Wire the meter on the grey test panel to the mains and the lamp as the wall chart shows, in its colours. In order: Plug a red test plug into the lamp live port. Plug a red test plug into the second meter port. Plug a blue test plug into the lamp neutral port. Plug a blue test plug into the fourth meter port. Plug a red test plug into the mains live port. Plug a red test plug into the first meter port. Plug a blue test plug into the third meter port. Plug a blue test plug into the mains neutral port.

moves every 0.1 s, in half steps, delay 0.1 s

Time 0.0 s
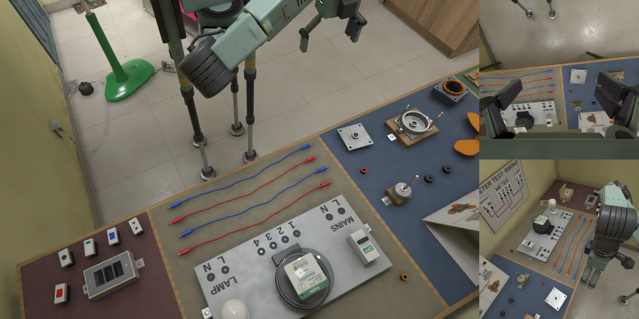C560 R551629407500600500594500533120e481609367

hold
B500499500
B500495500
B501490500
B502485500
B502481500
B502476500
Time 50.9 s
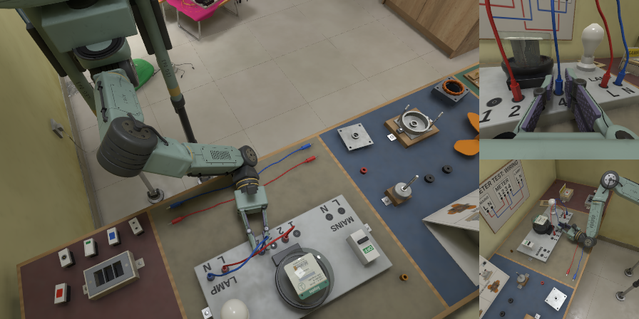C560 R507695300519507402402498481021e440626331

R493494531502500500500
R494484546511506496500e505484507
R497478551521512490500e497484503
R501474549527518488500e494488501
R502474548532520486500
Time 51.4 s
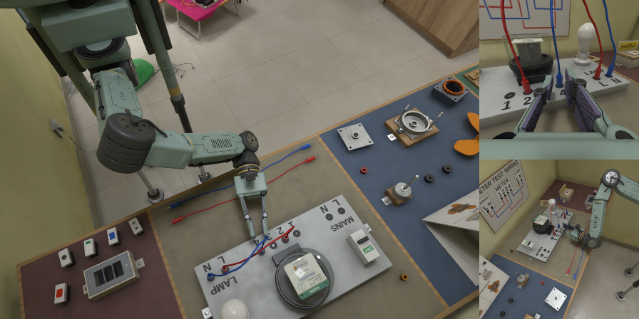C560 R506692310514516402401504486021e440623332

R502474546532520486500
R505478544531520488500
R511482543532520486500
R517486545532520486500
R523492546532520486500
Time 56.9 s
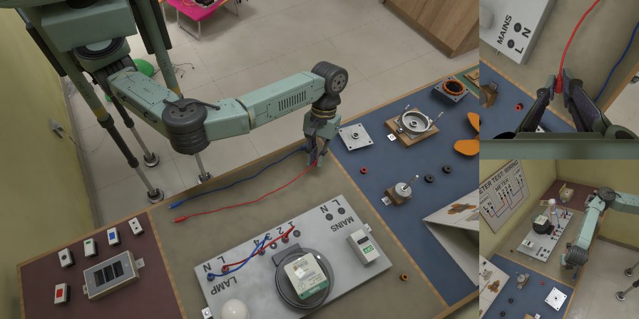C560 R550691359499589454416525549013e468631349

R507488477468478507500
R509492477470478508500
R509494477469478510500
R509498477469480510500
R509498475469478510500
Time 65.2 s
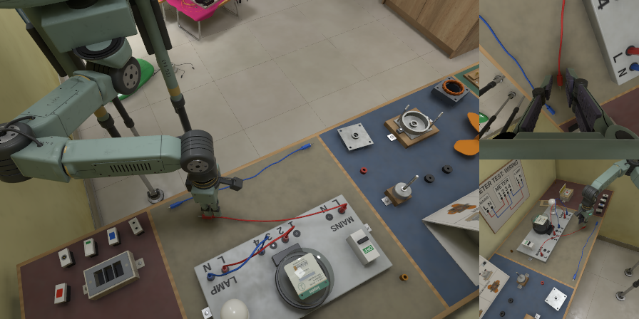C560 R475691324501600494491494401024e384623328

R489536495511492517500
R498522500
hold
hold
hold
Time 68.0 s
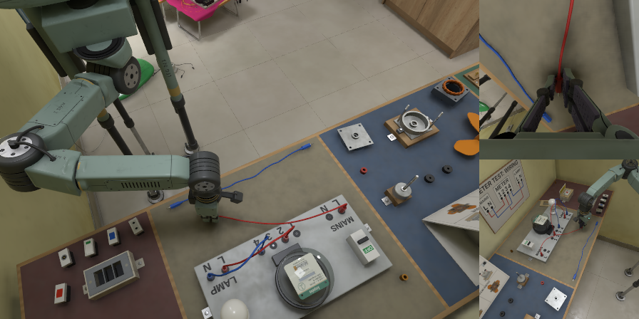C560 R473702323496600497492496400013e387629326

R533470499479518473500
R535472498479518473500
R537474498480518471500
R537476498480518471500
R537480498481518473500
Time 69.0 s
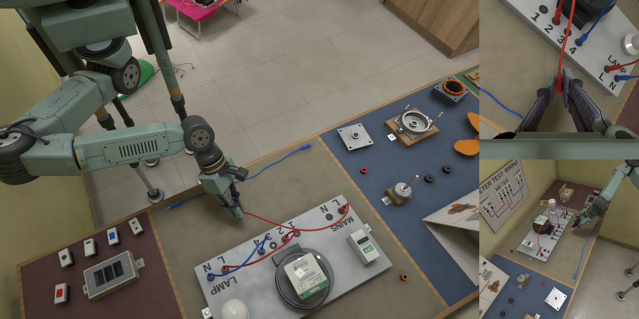C560 R493690322535583457453475415013e384625327

R545496500479518473500
R545498500481518473500
R545498500479518473500
R548498498479518473500
R547498500480518471500
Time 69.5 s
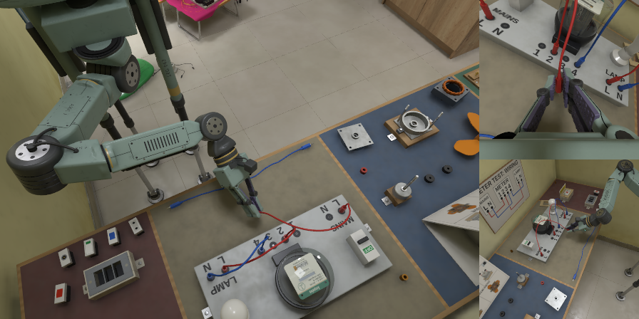C560 R505689322544564437435475429013e396630324

R545498500479518473500
R545498500479518473500
R545498500479518473500e580528501
R543498499480518471500e584510508
R545498500480520471500e591502514
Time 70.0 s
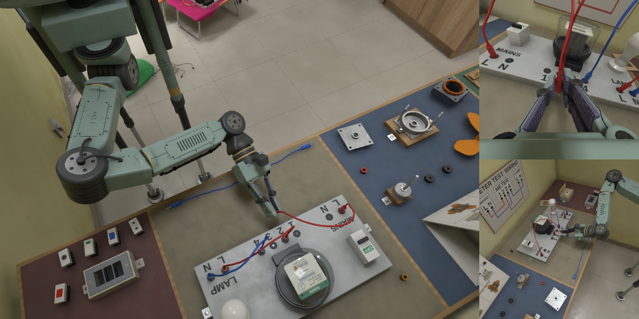C560 R517688321546539420419482445013e415638322

R544498495481518473500e591498522
R543502491481518475500e594488529
R539506474482516478500e583474533
R533510460484514480500e569474532
R524512458489510485500e544482522
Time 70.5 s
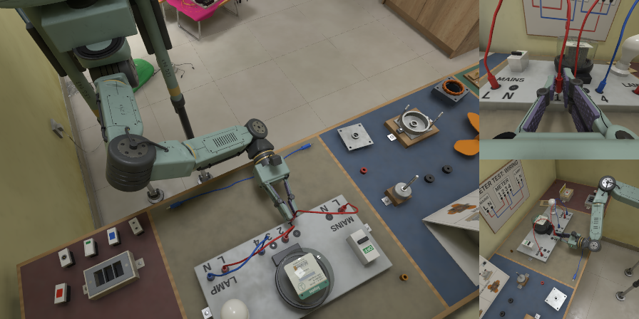C560 R529689316537513408408495462013e441635329

R514510464494506490500e528492514
R507506479e511494506
R501502494500500498500
hold
R498500500
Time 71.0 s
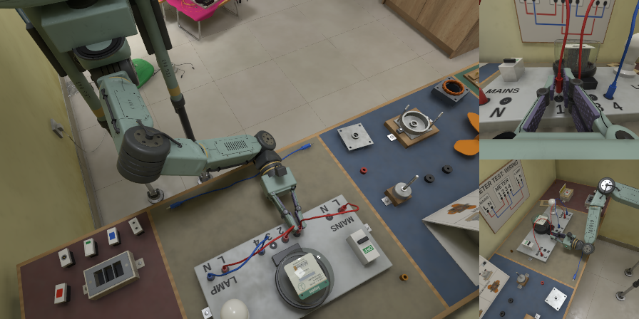C560 R531691312535508407407498464013e445634331

hold
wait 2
R500504500
R500506500498500500500
R500508500e513500507
R500510500
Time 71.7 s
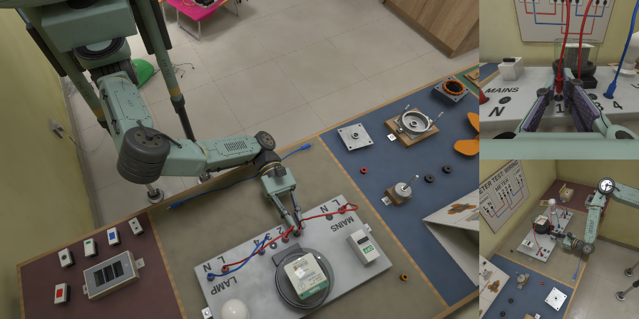C560 R530692312535508407407498464013e445635331

R500510500
R500512500
R500508500
hold
hold
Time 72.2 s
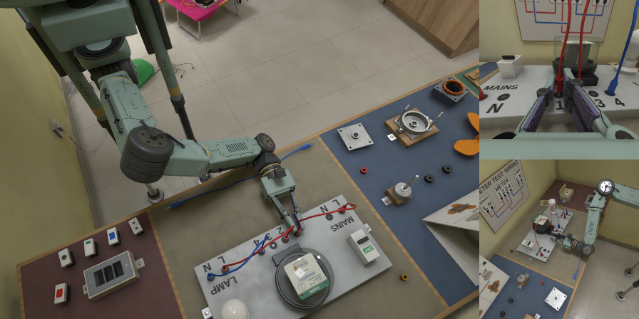C560 R531693312535507407407498464013e447635332

R500514498502500502500e509496506
R500522498503500503500e514494509
R500526498505500503500e514494509
R501530496507500504500e509496506
R501530496e505502503
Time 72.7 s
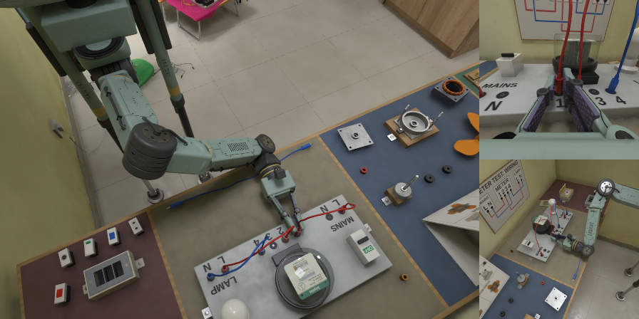C560 R531695312535507407407498464013e449633333

R500520498
R500514498504500501500
R500508500500500500500
R500502500
R500498500
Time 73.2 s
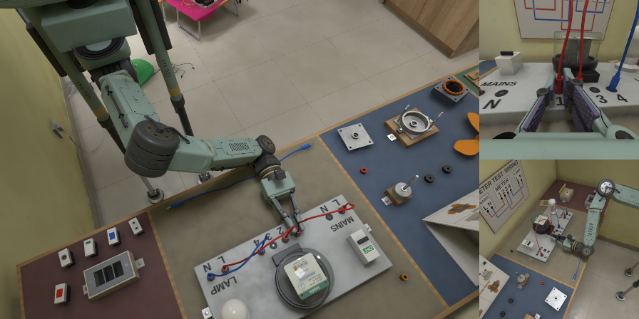C560 R531696312535507407406498465013e450633334

hold
hold
hold
R500498500500500500510
R500498500500500500508
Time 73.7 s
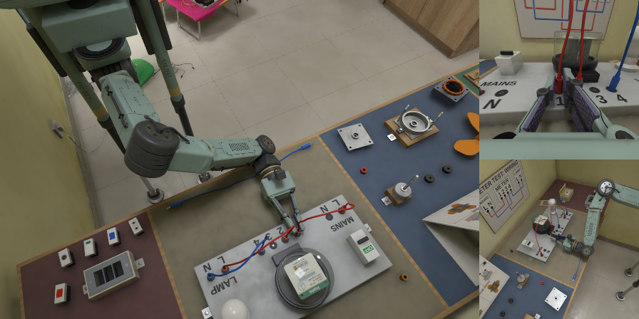C560 R531696312535508407407498465013e449633334

hold
hold
hold
hold
R493498513
R488494528500498502500
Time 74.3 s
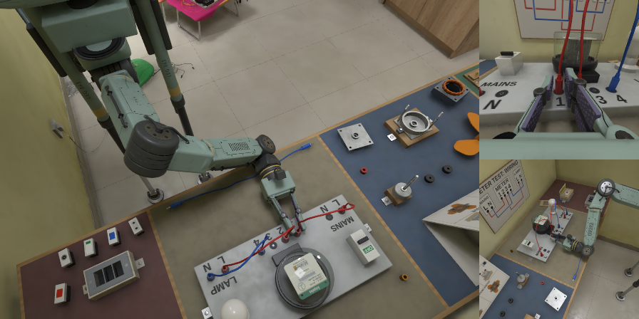C560 R531696312535508407407498465021e449633334

R482486537504492509500
R477480540506486518500
R475476538509482524500e465432502
R476476534512480529500e452428502
R475478529512478529500e435448490
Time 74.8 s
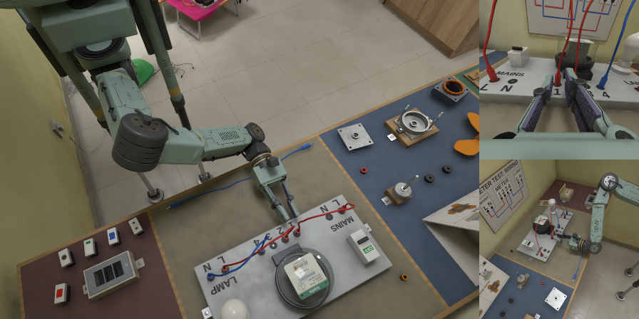C560 R526692320542516411411489456021e445624334

R473480529512476529500e420472480
R472480525512478529500e411488474
R471482522512478529500e407494475
R463484519512478529500e407490484
R458488515512476529500e404492489
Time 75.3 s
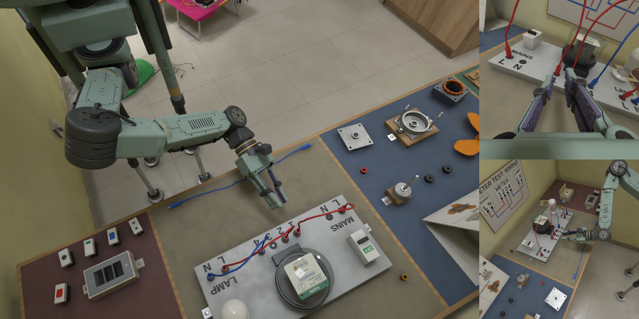C560 R519686328552538423427473438021e424616330

R450490512512476529500e394502489
R445494508512478527500e392516490
R439496505512478527500e389526494
R436496502512478529500e393526501
R436496502512478529500e399532504
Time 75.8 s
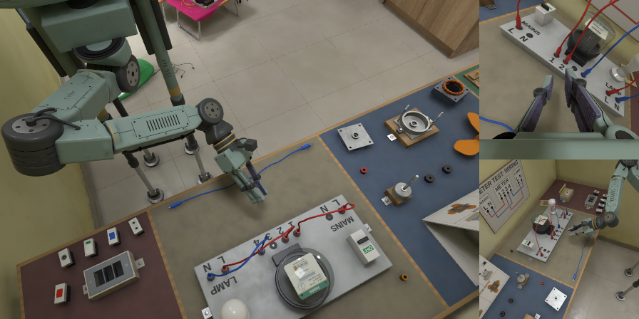C560 R505684331553559439450465421021e398617328

R436498502512476529500e406532510
R436498500512476529500e418512519
R434498502512478529503e429494525
R434498502512478529500e438510521
R436498502512478529500e447518517
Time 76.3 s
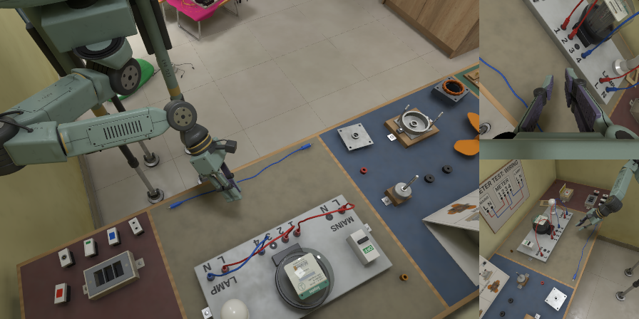C560 R488683332546577457477464410022e374621332

R434498502514478532500e455508519
R434498502514478532500
R434496502512478531500
R434498502512478529500
R434498502512478531500
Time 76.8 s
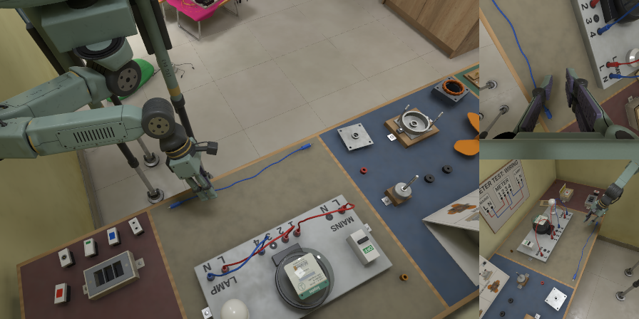C560 R470682333529592475508472404024e361622338

R432496501514478532500
R434496502514478532500
R436500500512478531500
R447514501512480531500
R459528501512480531500
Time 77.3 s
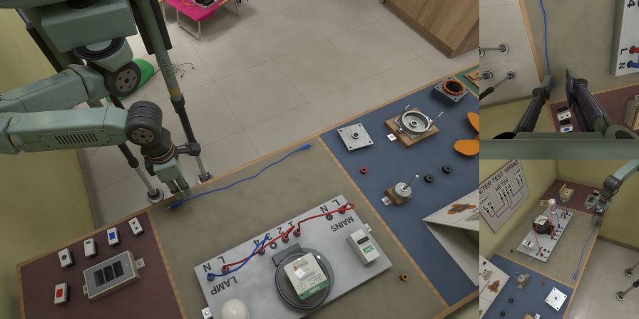C560 R454681334510599489531486406024e358621341

R477536501509484524500
R490536500506488518500
R496522499
R500508500501498504500
R500500500
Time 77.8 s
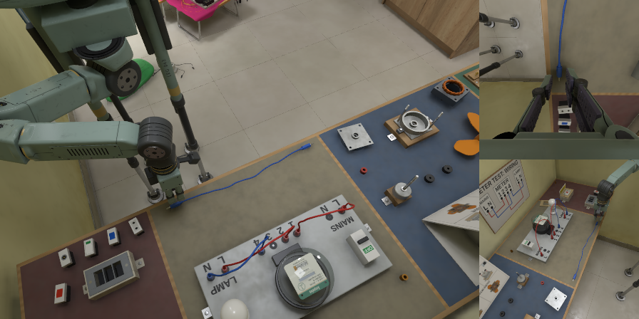C560 R448688334493600496544500410024e363621338

hold
R500502498
R500514500
R498528500
R498540500
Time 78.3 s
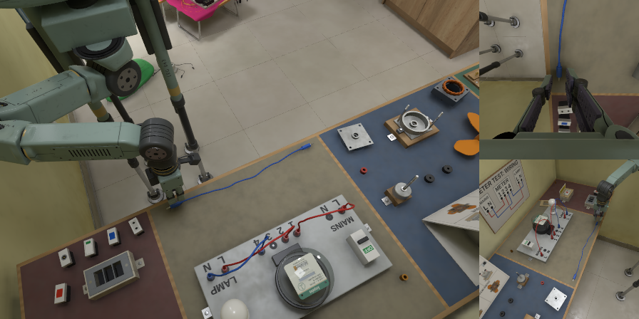C560 R448690334492600496544500410024e363621337

R498550500
R498552500
R498550500
R500540500
R500528500
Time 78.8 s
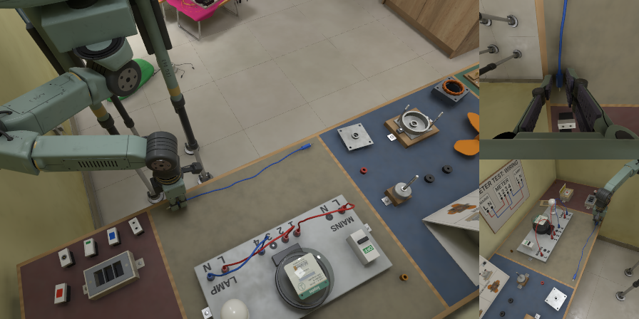C560 R448702334492600496544500410024e363627335

hold
hold
R500504500500500500476
hold
hold
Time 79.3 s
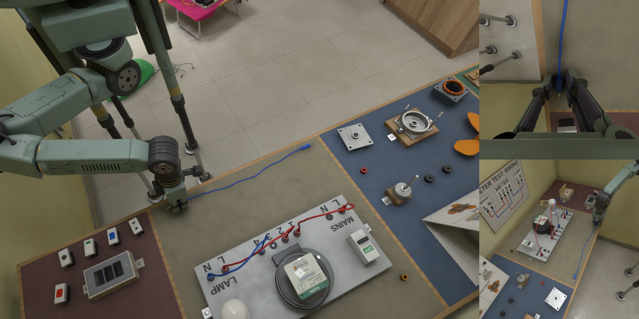C560 R448705334493600496544499410024e363628335

hold
hold
hold
hold
hold
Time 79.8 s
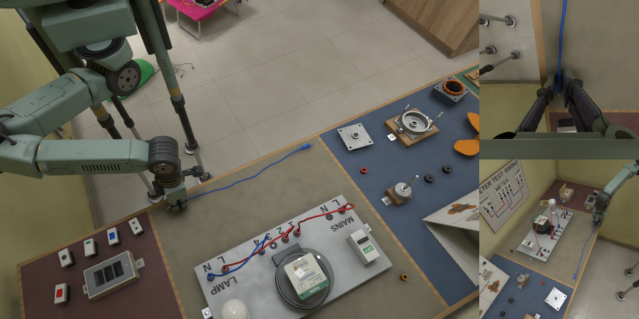C560 R448705334493600496544499410013e363628335

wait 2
R502488500497504495500
R506474499494510489500
R518468494490518479500
R526470491489522475500
R535474489488524473500
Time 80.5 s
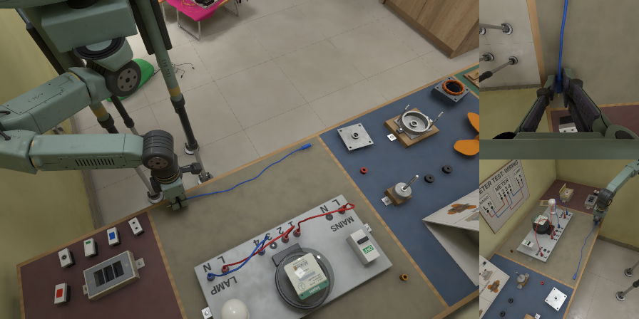C560 R450701333500600492537492407013e360627337

R537476490486524472500
R537476490486524472500
R537476490486524472500
R538478488486524470500
R539480488486524470500
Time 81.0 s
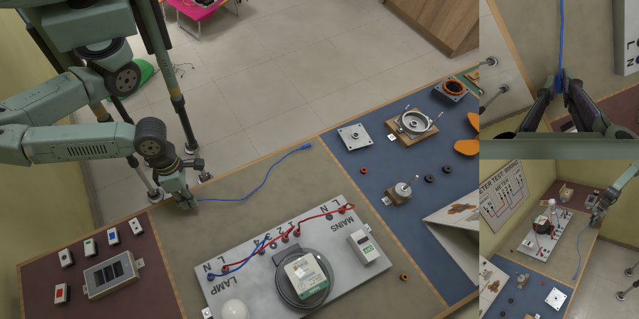C560 R460694330522594475509473404013e356628339

R541482489486524472500
R543486489486524472500e516520485
R544490487486524472500
R544492487486524472500
R544494487486524472500
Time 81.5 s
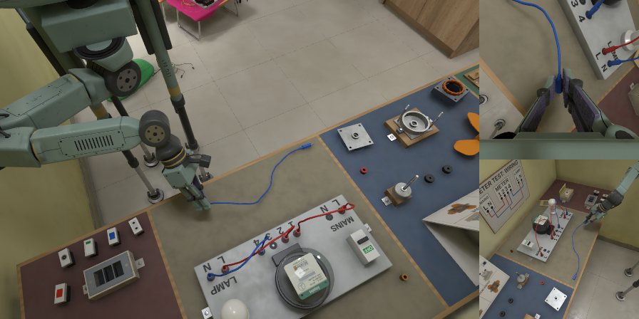C560 R470690327536584459483463409013e359632337

R546496488484524472500
R548498486486524472500
R548498486486524472500
R546498486486524472500
R546498486484524470500
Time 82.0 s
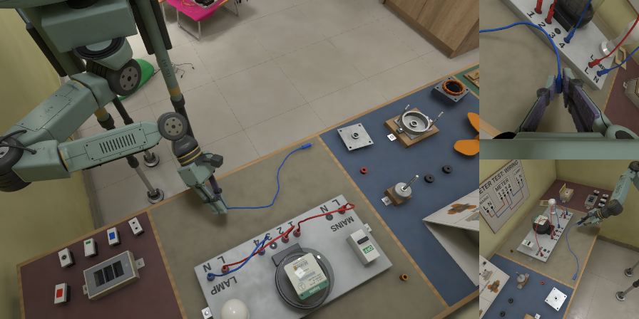C560 R482689324544567441455460420013e370639329

R546498486486524472500
R548498486486526472500
R548500488486526472500e587526478
R546500488486524472500e591496485
R546498486484524472500e598480491
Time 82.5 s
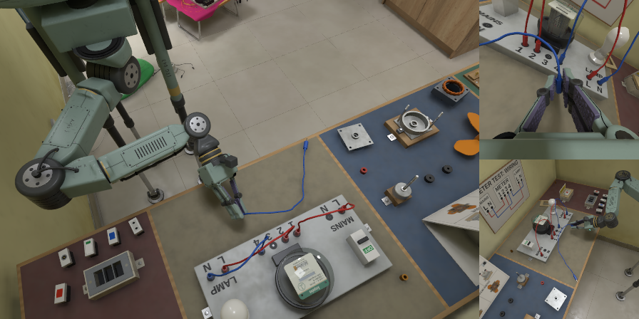C560 R494689320544547423429466439013e389650322

R546498486485524474500e605458496
R546498486485524474500e615446507
R544496485486526472500e614450513
R544498485488524473500e606474519
R544500479488524473500e596488521
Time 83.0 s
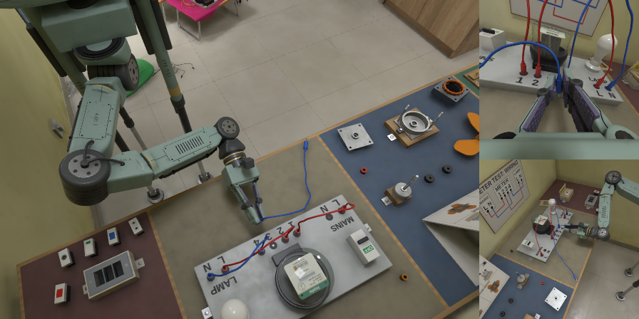C560 R506688316534525409411478460013e417640322

R534506465487522475500e574498518
R524512454489520477500e556494516
R514514454493514484500e540490515
R508512463496510489500e528486512
R503508478e513488507
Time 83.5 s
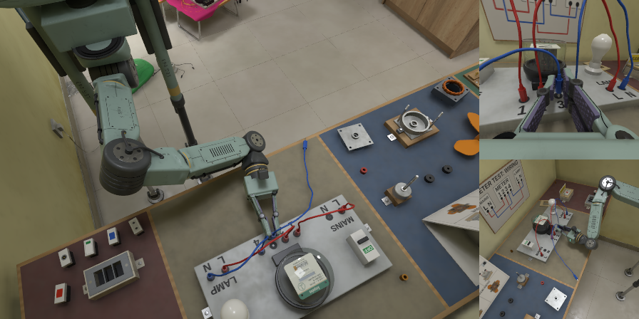C560 R515690307520509402402495479013e436637327

R502502492498500498500e505494503
R500500500500500500500
R500500500
hold
hold
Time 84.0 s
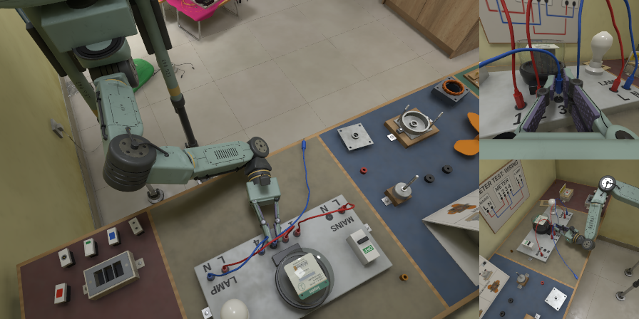C560 R515691304518508402402498481013e438636328

R498502502e505496503
R498506502498500500500e513494507
R500508502e513490507
R500510500e513492507
R500510500e511488506
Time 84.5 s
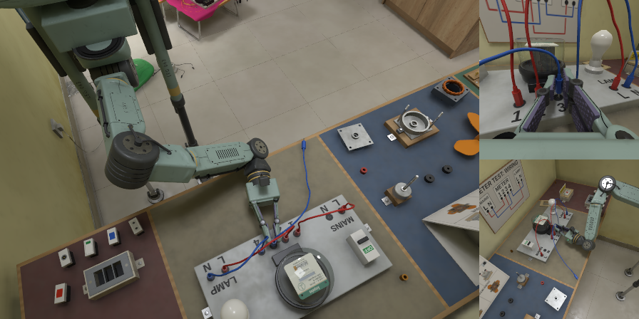C560 R515692304518507402402498481013e439635329

R500510500e511490506
R500508500e511494506
hold
hold
R498514498504500501500e505500503
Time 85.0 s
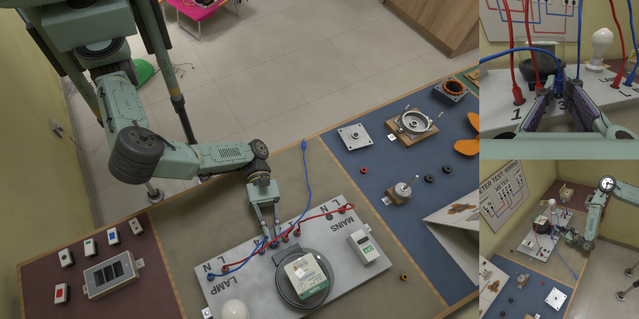C560 R515693304518506402402498482013e442633330

R498522498e507500504
R498526498506500501500e507498504
R500530498508500502500e507496504
R500528498
hold
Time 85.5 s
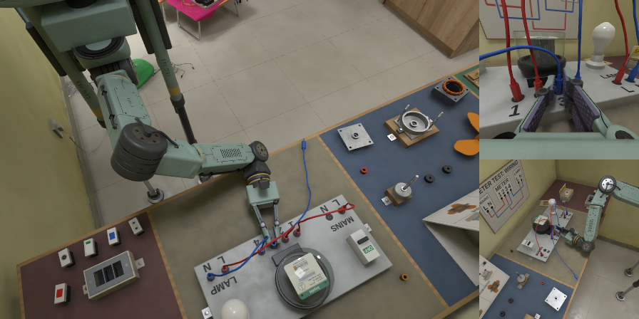C560 R515696304518507402402499482013e444632331

R500512500503500503500
R500506502500500502500
R498502502
R498498502
hold
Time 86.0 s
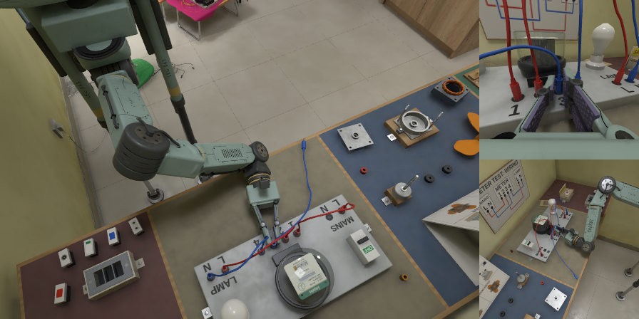C560 R515696304518507402402498482013e445631332

R500496502
R500496502500500500500
hold
R498496502498500500510
R498496502498500500508
R500498502500500500500
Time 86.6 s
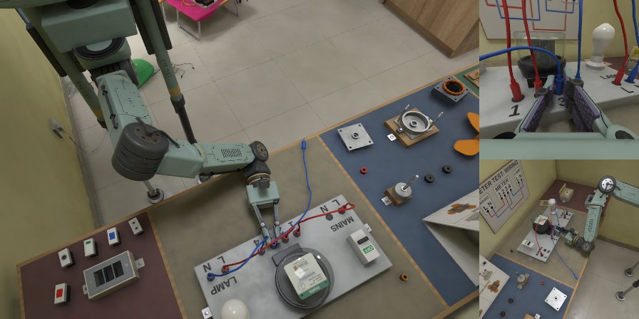C560 R515695304518507402402499482016e444631332

R500502500
hold
hold
hold
R497498516
R495492532502500500500
